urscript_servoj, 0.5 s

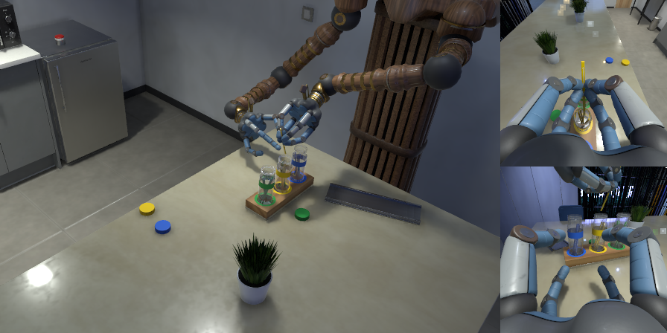R joints 84 37 -92 96 125 -62 49, 645 -176 129, 28 96 0, 68 -20 -70, 97, tips 0 -58 179, 59 0 179, 0 58 179, -59 -1 179. L joints 19 101 -113 117 24 -86 -109, 778 -19 271, 91 3 -41, 31 -70 64, 8, tips 0 14 177, 13 -1 177, 0 -14 178, -14 1 177. Torso joints 517. Base. Camera 1910 758 1123, -63 -51 -58, -66 75 6
servoj([1.4670, 0.6411, -1.6043, 1.6840, 2.1804, -1.0852, 0.8510]) # right
rq_move(128) # right
set_thumb([0.000, -0.058, 0.179]) # right
set_index([0.059, 0.000, 0.179]) # right
set_middle([0.000, 0.058, 0.179]) # right
set_ring([-0.059, -0.001, 0.179]) # right
servoj([0.3369, 1.7674, -1.9707, 2.0439, 0.4266, -1.4995, -1.9027]) # left
rq_move(245) # left
set_thumb([0.000, 0.014, 0.177]) # left
set_index([0.013, -0.001, 0.177]) # left
set_middle([0.000, -0.014, 0.178]) # left
set_ring([-0.014, 0.001, 0.177]) # left
set_torso([0.517])
set_base([0.000, 0.000, 0.0000])

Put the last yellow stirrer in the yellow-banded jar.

set_thumb([0.000, -0.059, 0.178]) # right
set_index([0.059, 0.000, 0.178]) # right
set_middle([0.000, 0.059, 0.179]) # right
set_ring([-0.059, 0.000, 0.179]) # right
servoj([0.3365, 1.7629, -1.9836, 2.0284, 0.4186, -1.4794, -1.9152]) # left
rq_move(255) # left
set_thumb([0.001, 0.007, 0.173]) # left
set_index([0.003, 0.007, 0.171]) # left
set_middle([-0.007, -0.005, 0.173]) # left
set_ring([-0.005, -0.007, 0.173]) # left
set_base([0.000, 0.000, -0.0001])
